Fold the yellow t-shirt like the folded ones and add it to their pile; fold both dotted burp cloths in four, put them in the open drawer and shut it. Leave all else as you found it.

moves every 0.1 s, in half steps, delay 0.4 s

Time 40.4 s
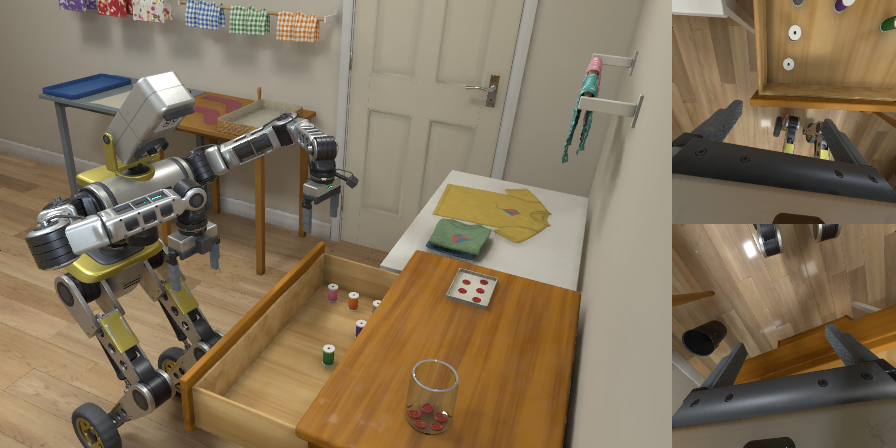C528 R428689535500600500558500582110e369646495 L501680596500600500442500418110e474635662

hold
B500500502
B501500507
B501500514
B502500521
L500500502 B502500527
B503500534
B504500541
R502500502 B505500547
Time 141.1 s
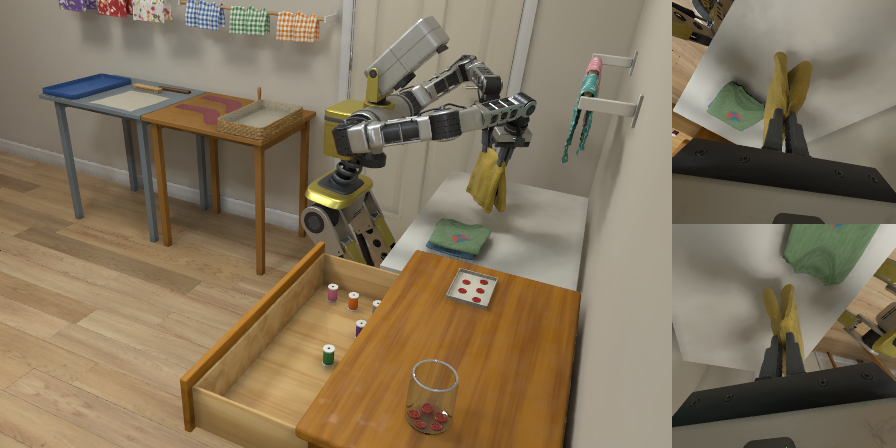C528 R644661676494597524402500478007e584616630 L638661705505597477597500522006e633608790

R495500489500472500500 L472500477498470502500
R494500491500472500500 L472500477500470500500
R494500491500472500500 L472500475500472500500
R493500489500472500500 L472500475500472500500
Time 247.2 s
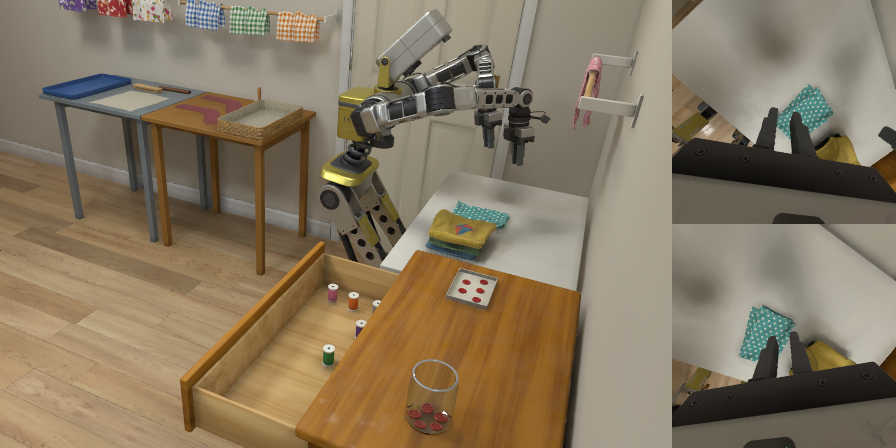C528 R662662687515598491531487406018e586608667 L652664734521597489530483406019e647602812

R516448498490476492500 L555448508485478499500
R516448498490476492500 L557446506485478499500
R518448498490476492500 L558444503487478499500
R518450500490476492500 L560444501487478499500
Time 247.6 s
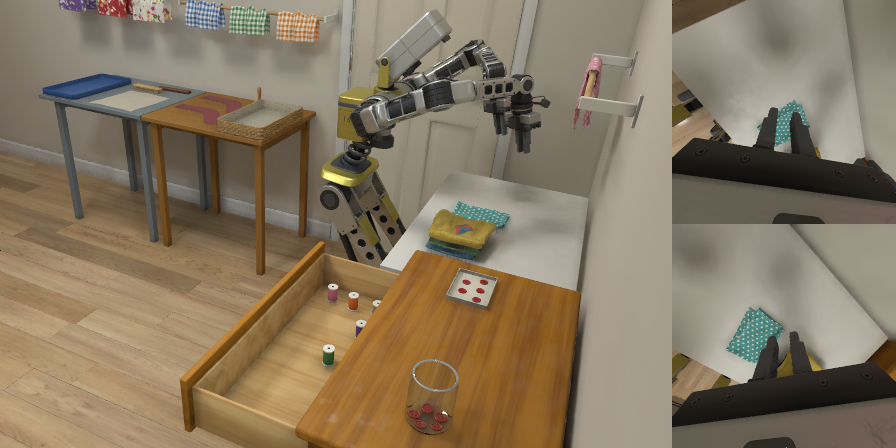C528 R665651686523597489549479415018e585605668 L662653737525596485548475416019e645600818

R519448502488476492500 L561446499485478497500
R521448502488476492500 L563446496485478497500
R523448501490474492500 L564444494485478499500
R523448501490476494500 L565442490485478499500
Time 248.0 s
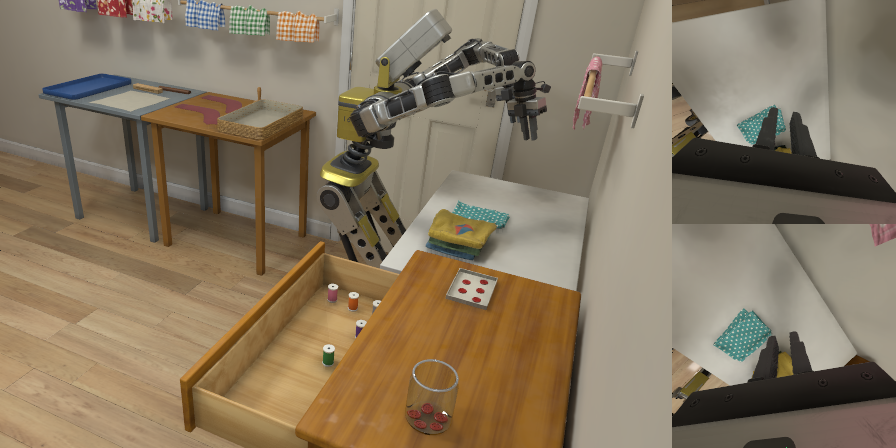C528 R668640686530594487562470427018e584602671 L675641738528594480561467428019e644599819

R523450501490476494500 L564444486485480499500e493488461
R521454503490478492500 L559450487487482499500
R517462502492482493500 L548456487489484498500
R513470501495486495500 L539468489493486497500
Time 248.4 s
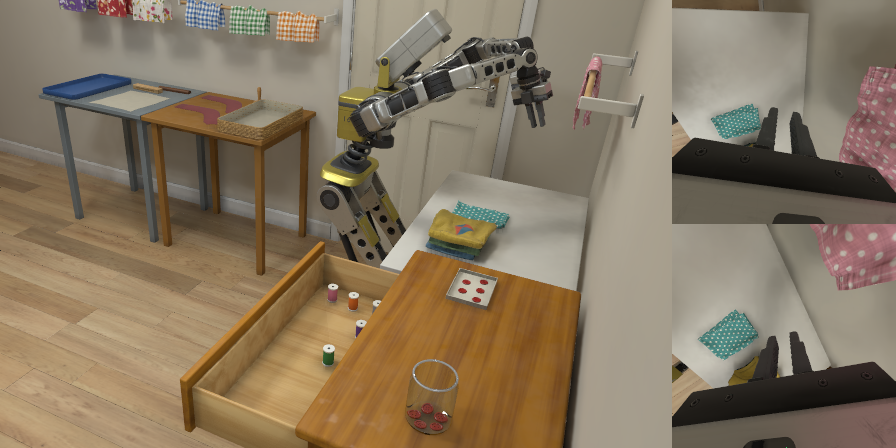C528 R673628686538591486572461442018e586599676 L688629737532591475571459443019e644598815

R511480502495490497500 L529476492495490497500
R506488499 L515486495
R502496500
L500500500498500500500
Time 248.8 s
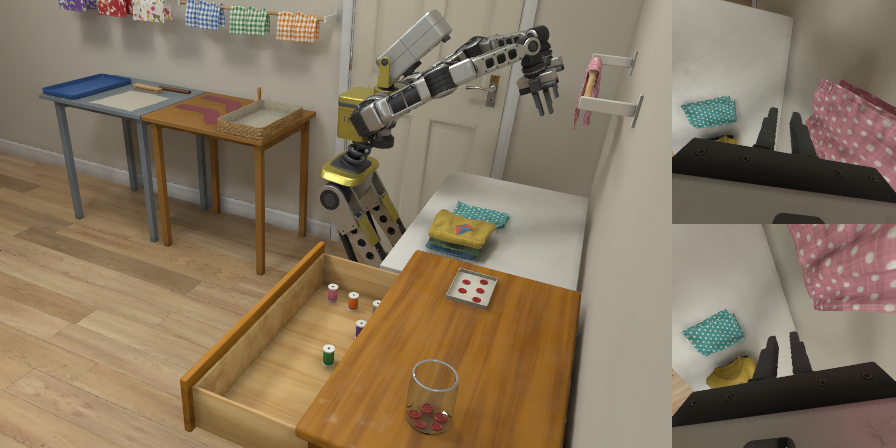C528 R677619687544589486578455456018e588598680 L699619735536589472577455456019e643597805

hold
L500500500500500500500
hold
hold
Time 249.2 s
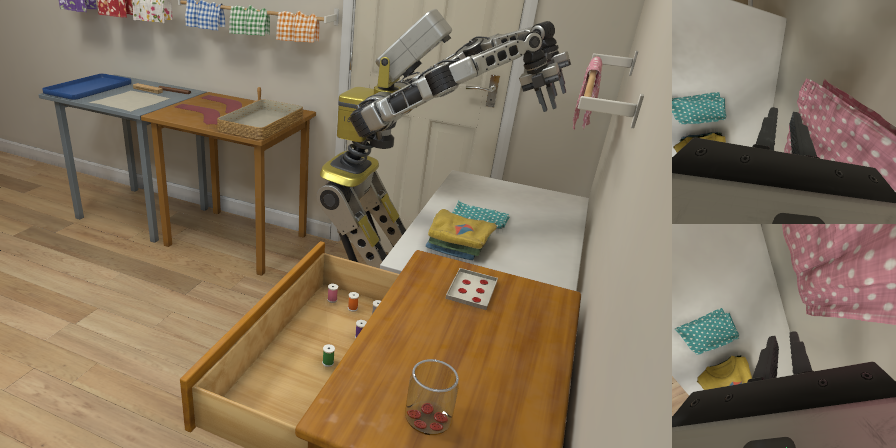C528 R678617687545588486578453459018e588598681 L702617734538588471578453459019e643597803

hold
R500494500e496488501 L500494500e501492504
R500482500e496478501 L500482500e501482504
R500468502e498466500 L498468500e500468502
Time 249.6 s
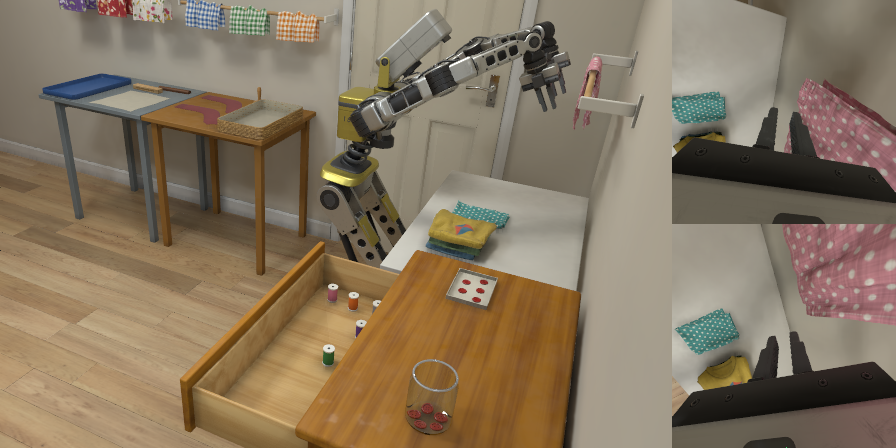C528 R678617687545588486578453459018e588598681 L702617734537588471578453459019e643597803

R500458500e500460500 L500458500e500460500
R500448500e501454504 L500448500e497452497
R500444500e502452508 L500444500e496452493
R500450500e501454504 L500450500e497454497
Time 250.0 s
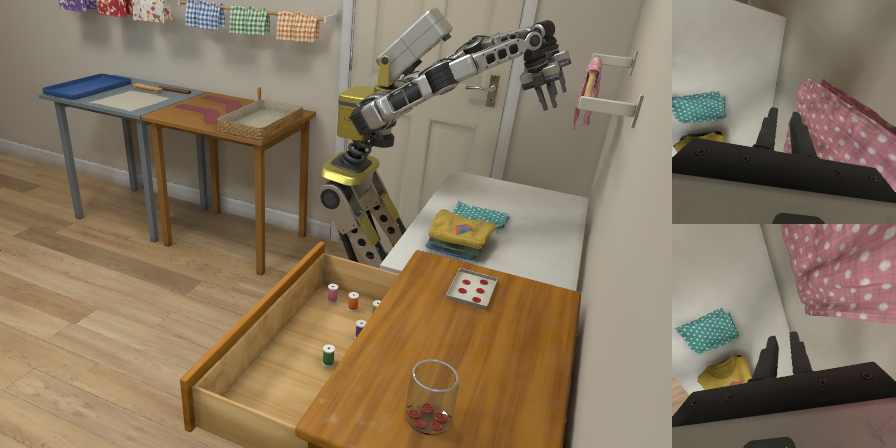C528 R678614687545588486578453459018e588593681 L702613734538588471578453459019e643593803

R500456500e500456498 L500456500e500456500
R500456500e500456500 L500456500e500456502
R500454500e500456500 L500456500e500456500
R500456500e500456498 L500456502e500456500
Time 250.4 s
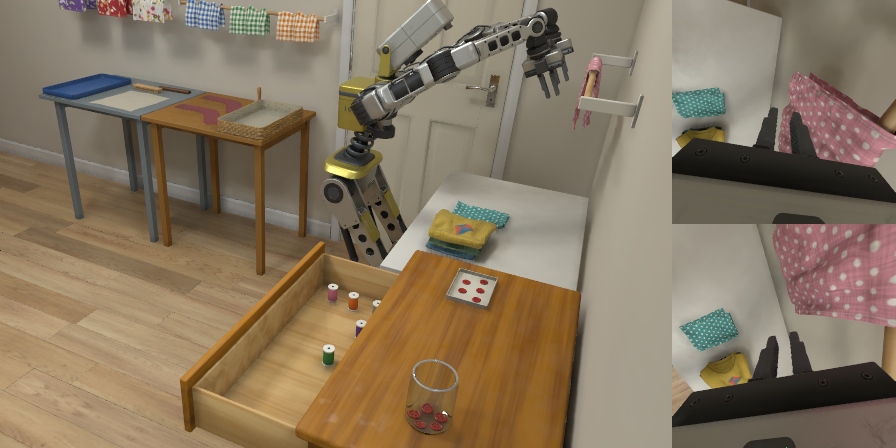C528 R678603687545588486578453459018e588583682 L702603734537588471578453459019e642583802

R500456500e500456498 L500456500e500456500
R500456498e498456500 L500456500e500456500
R500460500e498458498 L500460500e500458502
R500460500e500458498 L500460500e500458502
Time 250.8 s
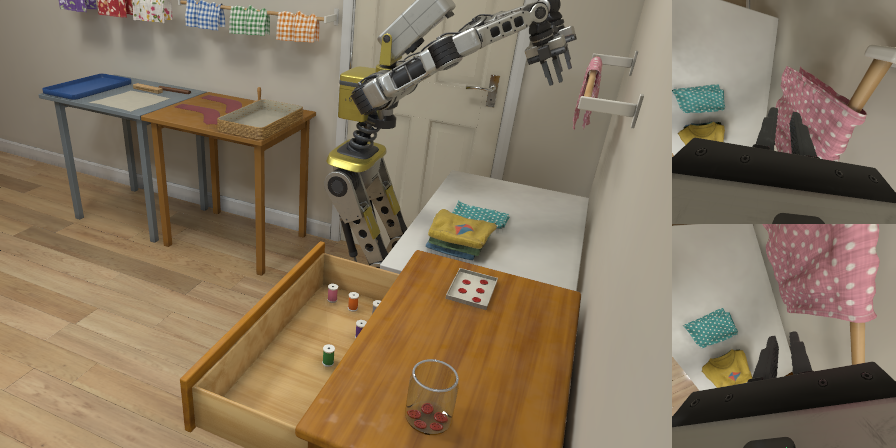C528 R678594687545588486578453459018e588574682 L702594734537588471578453459019e642574802

R500458500e500458498 L502458500e500458500
R500462500e499458496 L502462500e500458502
R500474500e496462491 L500472500e504462507
R500486500e496478493 L500486500e504478507
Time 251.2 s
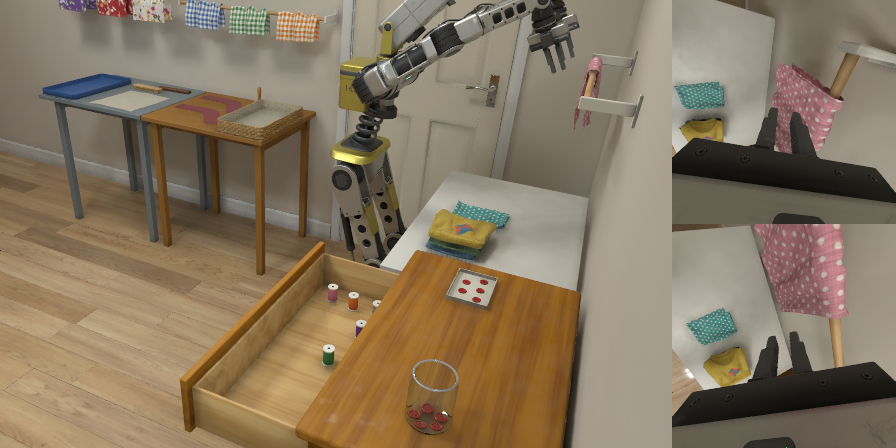C528 R678585687545588486578453459018e588565682 L702585734537588471578453459019e642564803

hold
R502500500
hold
hold
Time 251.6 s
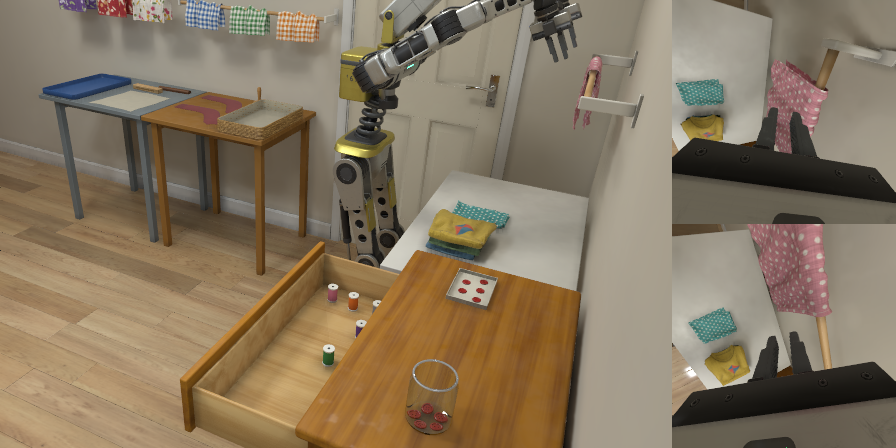C528 R678578687545588486578453459018e588557681 L702577734538588471578453459019e643557804

hold
B505500501
B518500505
B534500509
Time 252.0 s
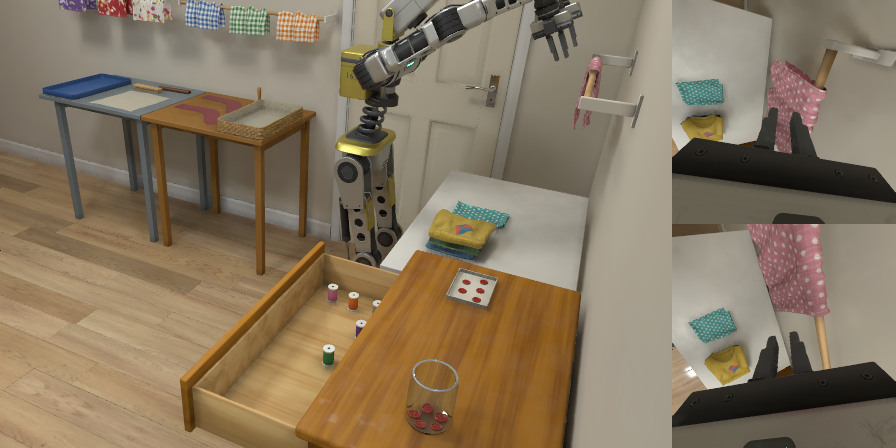C528 R678578687545588486578453459018e588558681 L702578734537588471578453459019e643557803

B543500512
B540501511
B528501507
hold
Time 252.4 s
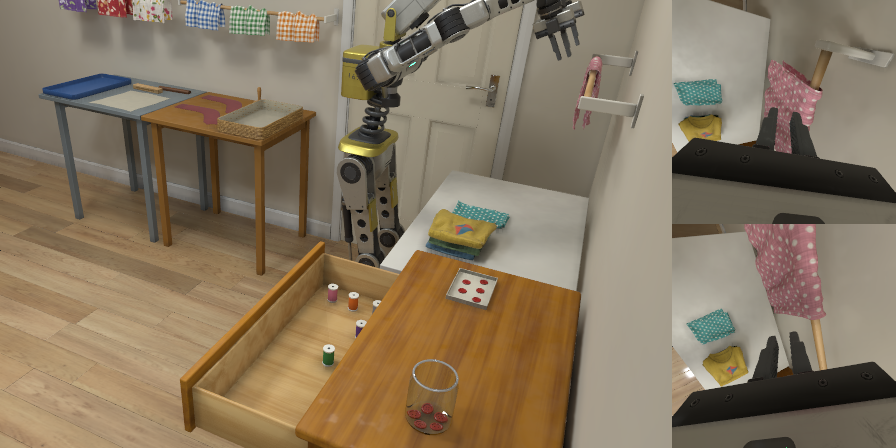C528 R684577686546588487579453460018e595557679 L708577733538588471579453460019e648557802

hold
hold
hold
hold
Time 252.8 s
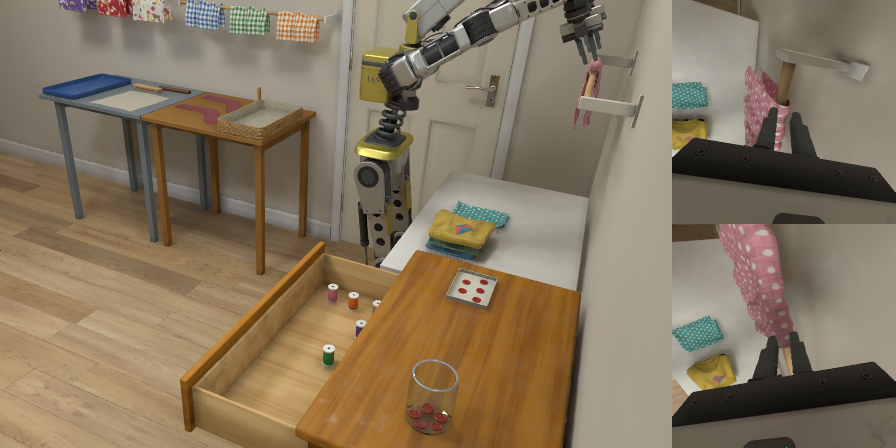C528 R699578683545588488580454462018e609558675 L722578731538588472580454462019e659557799

hold
hold
R500504498 L498504498
R501508496 L499510494
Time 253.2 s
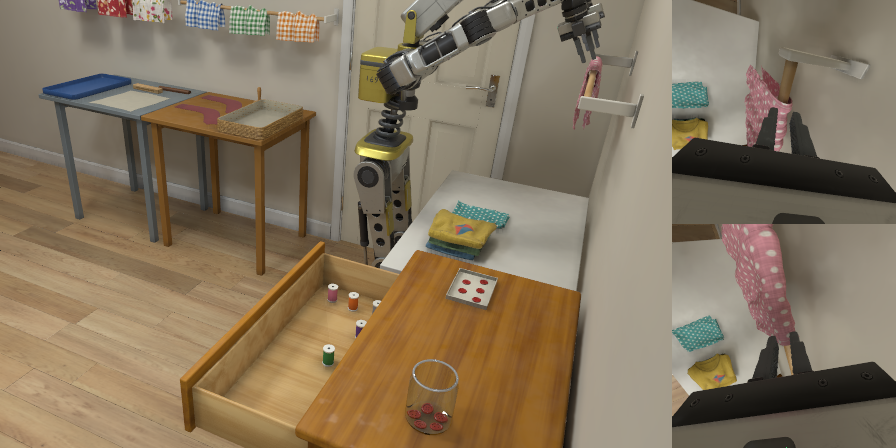C528 R698578684546588488580453462018e608558675 L721578731538588472580453462019e658557799

R502512491498500502500 L500514492502500502500
R504514489498502502500 L502516489
R505518493 L502518491
R507518494500500502500 L505518495502498500500
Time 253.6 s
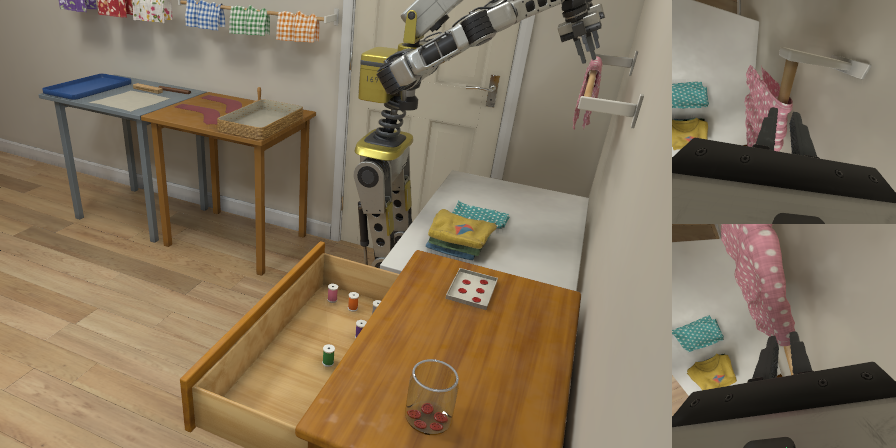C528 R698579683546588488580453462018e608558674 L720578731538588472580453462019e659557799

R507514496 L506514499
R505512497 L505512497
R504510499 L506510499
R504508499 L504508499
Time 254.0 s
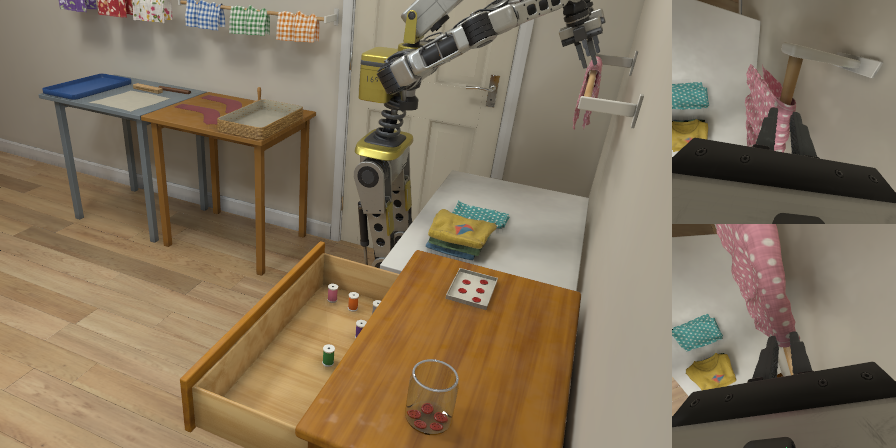C528 R699582682544589487580454462018e609559674 L721582729538589474580454462019e659559798

hold
hold
hold
hold
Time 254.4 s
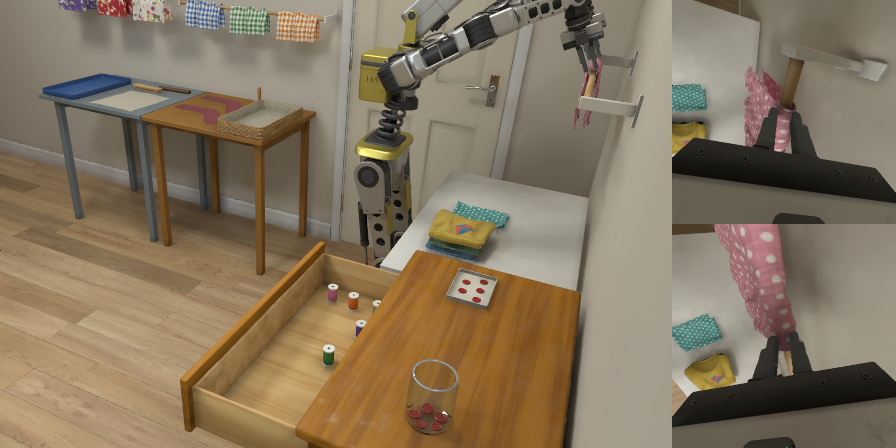C528 R700584681544589487580455462018e609560674 L722584729538589474580454462019e660560797

hold
R500500500 L500500498
R502502500 L502502498
R502504498 L502506498
R502506498 L504506499
R502506500 L502504500
R502506500 L502502500
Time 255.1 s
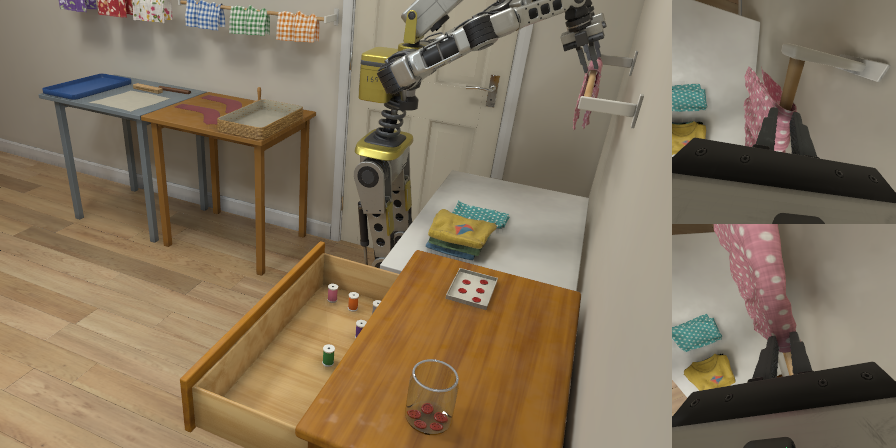C528 R700585681544589487580455462018e610561674 L722585729538589474580454462019e660560797

R504506499 L502504498
hold
R502506500 L502506498
L504504499500500500497
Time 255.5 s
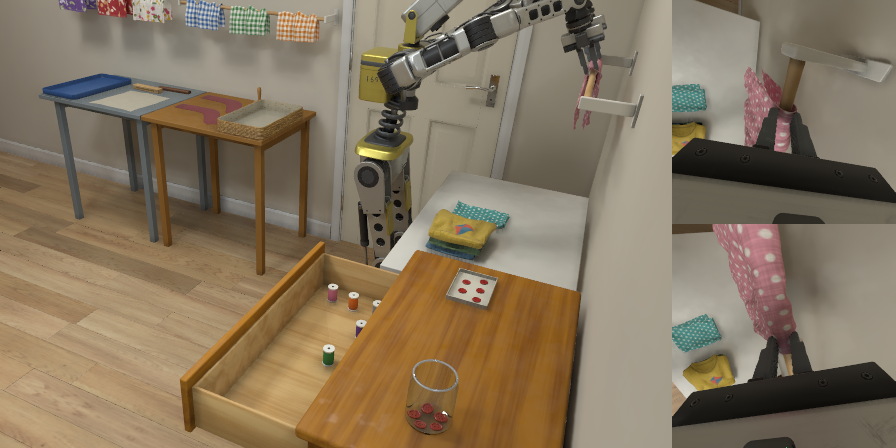C528 R700586681544589487580454462018e610561673 L722586729538589474580454462019e660560797

L502504500500500500509
L502504500
L502504500500500502500
hold
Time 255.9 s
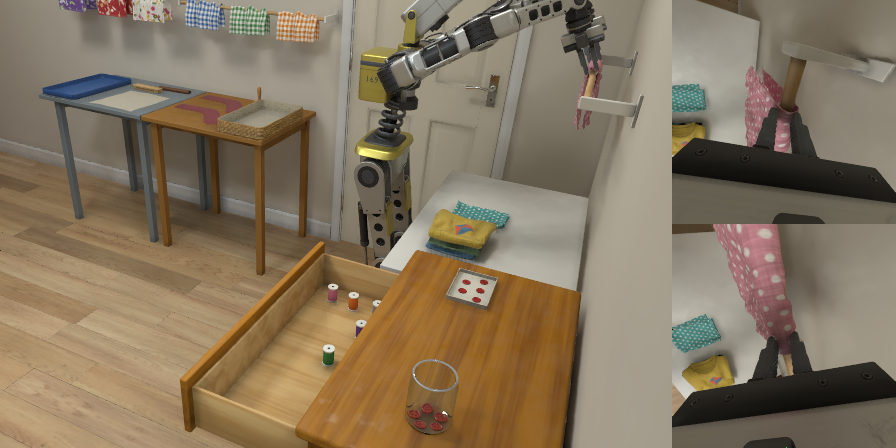C528 R700586681544589487580454462018e610561673 L723586728538589474580454462018e661561797

hold
hold
hold
hold
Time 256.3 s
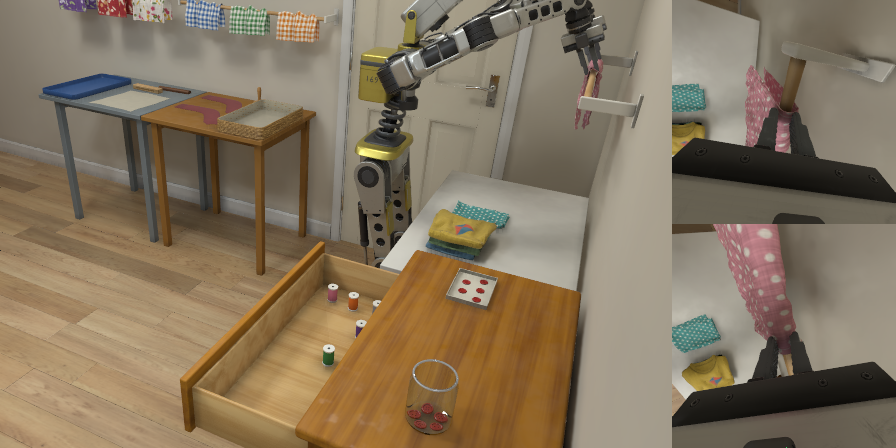C528 R700586681545589487580454462018e610561673 L723586728538589474580454462018e661561797

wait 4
L504506499
R504508499
L504506499500500500497
L504506499500500500509
hold
L504508499
hold
hold
hold
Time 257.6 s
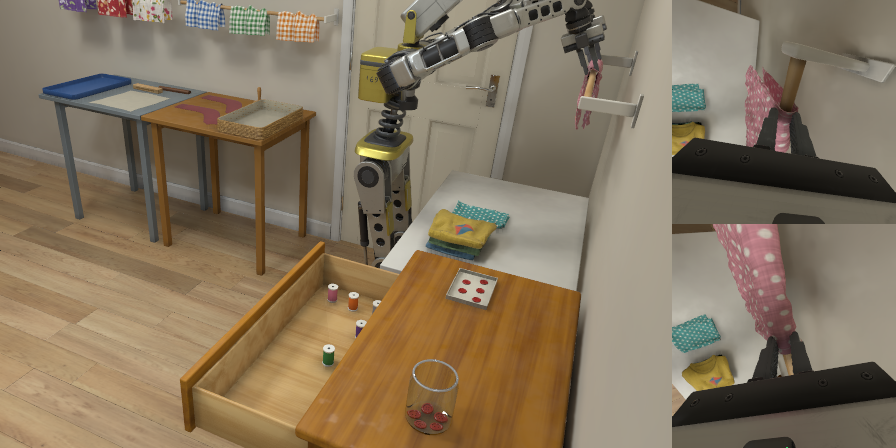C528 R700586681545589487580454462018e610561673 L723586728539588474580454462018e661561797

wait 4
R502508500500500502496 L504506499500500502495
L504508499
hold
hold
R504510499500500502495 L504508499502500502494
hold
R504512499500500502494 L507512496500500502495
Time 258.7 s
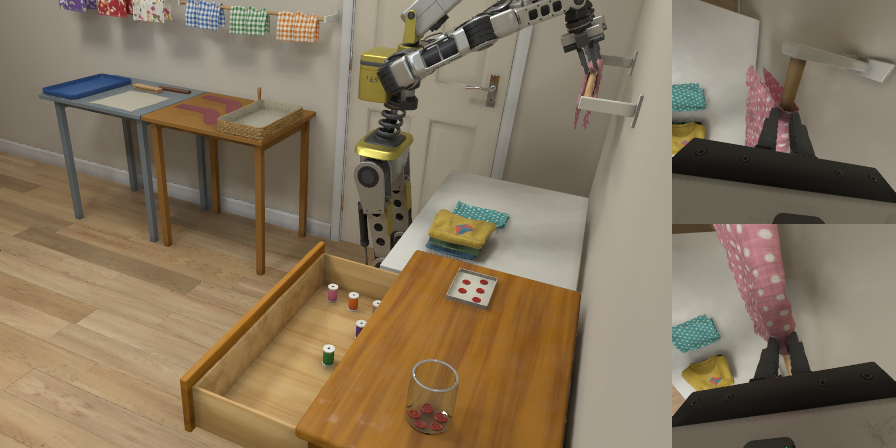C528 R700585681545588487580454462015e610561673 L723586728538589474580454462016e661561797

R504512499500500502494 L505512497500500502495
R507512496503500503495
L507512496
R507512496500500502500
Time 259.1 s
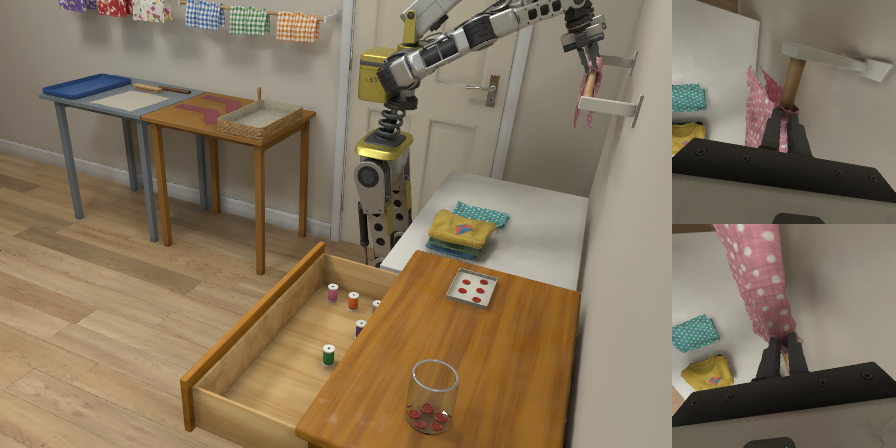C528 R700585681545588486580453462003e610561673 L722585729538589474580454462003e660560797

R505510497 L508510498
hold
hold
L508510498500500500500
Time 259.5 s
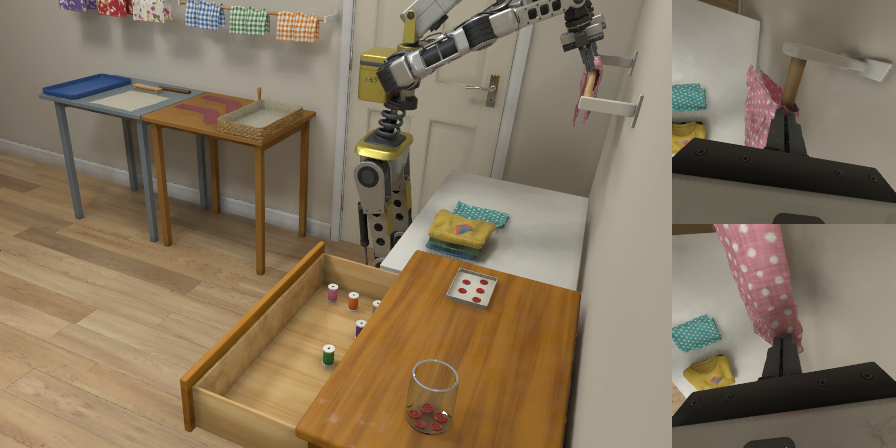C528 R700585681544589487580454462002e610561674 L722585729538589474580454462003e660560797

hold
hold
L508508498
hold
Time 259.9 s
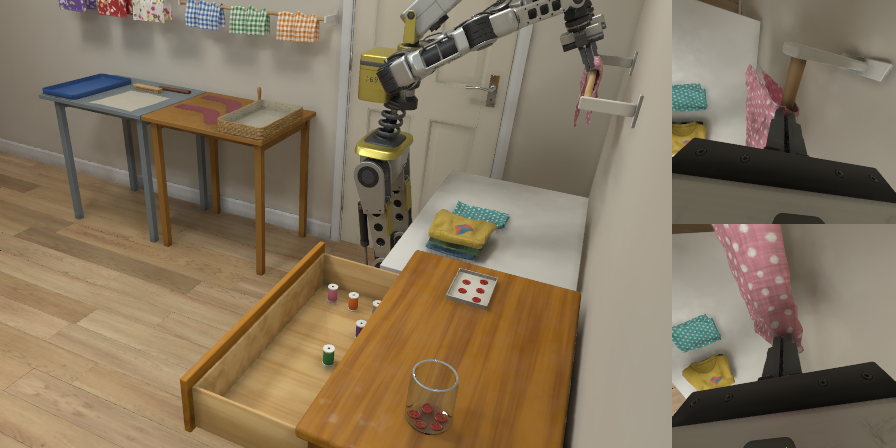C528 R700585681545588487580454462002e610561673 L722585729538589474580454462003e660560797

hold
R505508497
hold
hold
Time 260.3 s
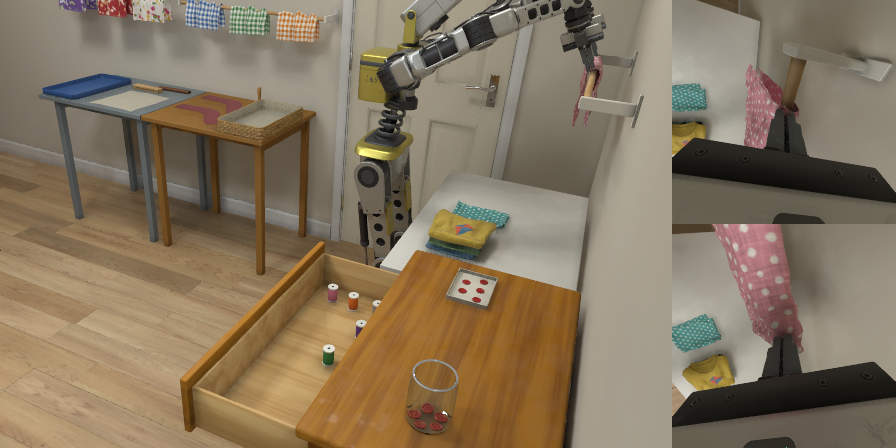C528 R700585681545588487580454462002e610561673 L722585729538589474580454462003e660560797

R505510497
hold
hold
hold
R505508497
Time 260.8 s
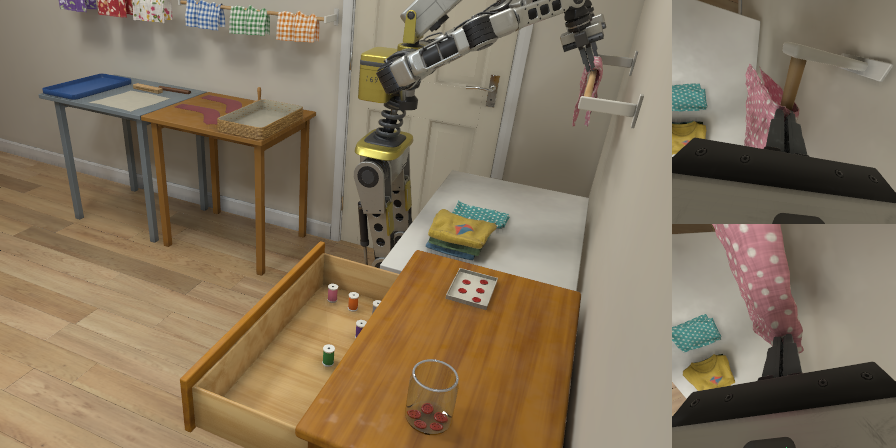C528 R700585681545589487580454462002e610561674 L722585729538589474580454462003e660560797

hold
hold
R505510497
hold
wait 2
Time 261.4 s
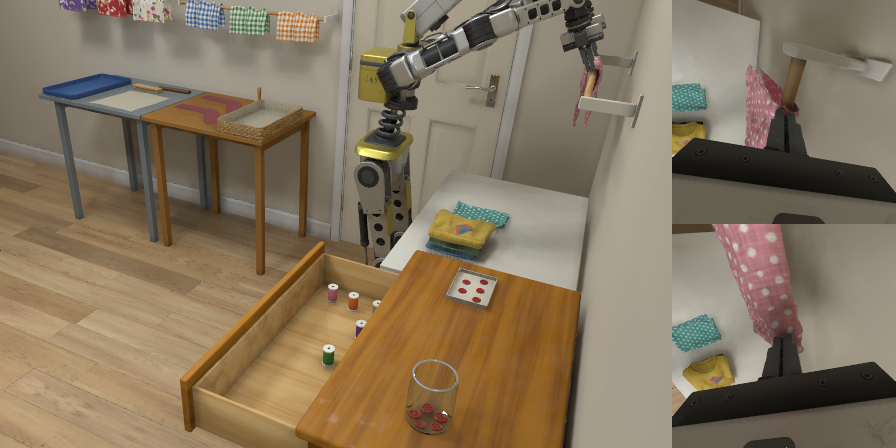C528 R700585681544589487580454462002e610561674 L722585729538589474580454462003e660560797

R505508497
hold
hold
R505510497
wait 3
R505508497
hold
hold
R505510497
hold
hold
R505508497
hold
hold
R505510497
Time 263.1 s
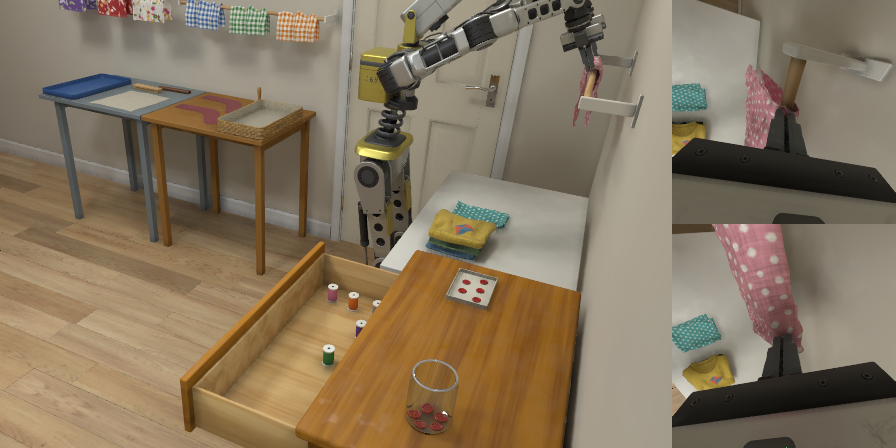C528 R700585681545589487580454462002e610561673 L722585729538589474580454462003e660560797

hold
hold
hold
R505508497
hold
hold
R505510497
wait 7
R502500498 L504500499
R498490498502500500500 L500490502498500498500
R492478502501500496500 L493476506495502497500
R483468506501500494500 L484464510495502495500
R478464511498500492500 L478462511494502493500
R476464511496500493500 L478466511496500493500
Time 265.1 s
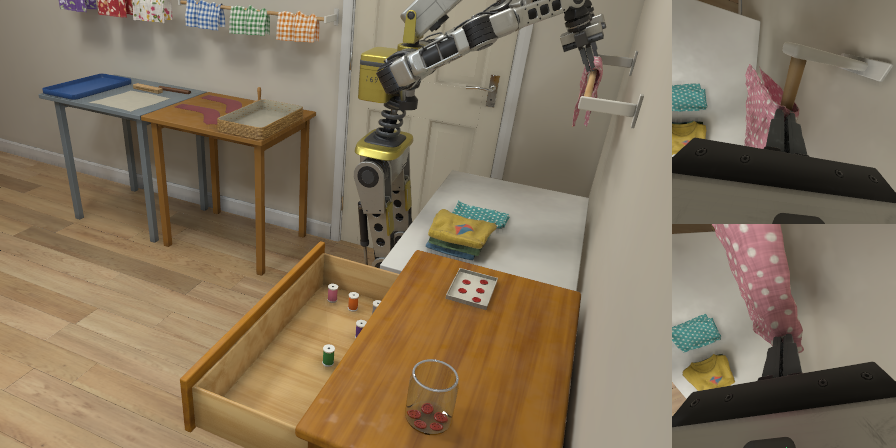C528 R700585681544589487580454462002e609560673 L722585729538589474580454462003e660560798

R474468512496500493500 L476468513496500493500
R472470512496500491500 L472468514496500491500
R470474513496500491500 L470472515496500491500
R468478513496500493500 L469480515496500493500
